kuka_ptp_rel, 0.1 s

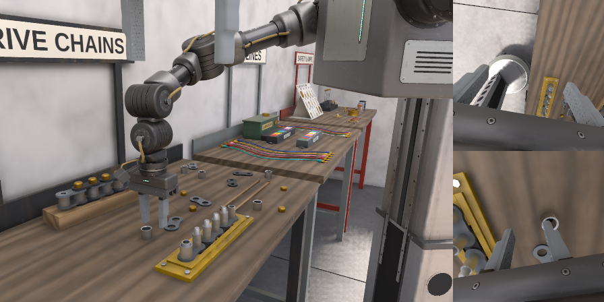R joints 73 -4 -110 54 -66 -3 94, 548 -30 62, 0 0 -100, 83 -55 0, 42. L joints 140 44 -136 109 -71 30 -164, 481 380 448, -1 0 -100, 77 -64 0, 110. Torso joints 932. Base. Camera 470 760 440, -11 -96 -25, -99 11 3

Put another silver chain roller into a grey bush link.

R: PTP_REL {A1 -0.14, A2 0.27, A3 -0.41, A4 -1.43, A5 0.50, A6 0.81, A7 -1.43}
L: PTP_REL {A1 -0.06, A2 -0.07, A3 0.02, A4 -0.04, A5 0.02, A6 0.01, A7 0.03}
